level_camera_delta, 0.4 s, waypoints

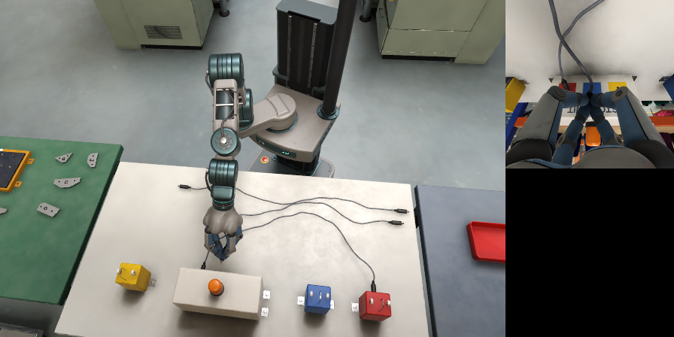R -152 976 309, -10 82 -56, 60 -40 -69, 5, tips 0 -15 154, 14 0 154, 0 9 157, -8 0 157. Base. Camera 1100, -6 85 52, 100 7 0

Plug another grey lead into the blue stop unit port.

R501503490500496499495t500518489i471500479m500465471r535500471 B500500500
